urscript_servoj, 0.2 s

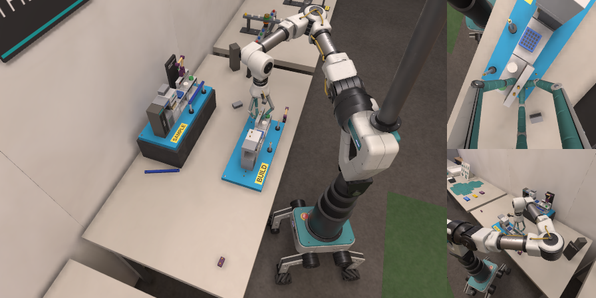R joints -11 101 20 126 -79 87 -117, 350 -328 107, -2 1 -100, 92 -40 -2, 9, tips 0 -19 199, 5 4 197, -6 4 197. Torso joints 278. Base. Camera 523 585 1084, 0 -60 -80, -100 5 -3
servoj([-0.1885, 1.7696, 0.3423, 2.2069, -1.3739, 1.5122, -2.0402])
rq_move(242)
set_thumb([0.000, -0.019, 0.199])
set_index([0.005, 0.004, 0.197])
set_middle([-0.006, 0.004, 0.197])
set_torso([0.278])
set_base([0.000, 0.000, 0.0000])

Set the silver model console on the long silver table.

servoj([-0.1943, 1.7673, 0.3375, 2.2054, -1.3810, 1.5060, -2.0427])
rq_move(241)
set_thumb([0.000, 0.007, 0.189])
set_index([0.000, -0.014, 0.192])
set_middle([-0.001, -0.012, 0.192])
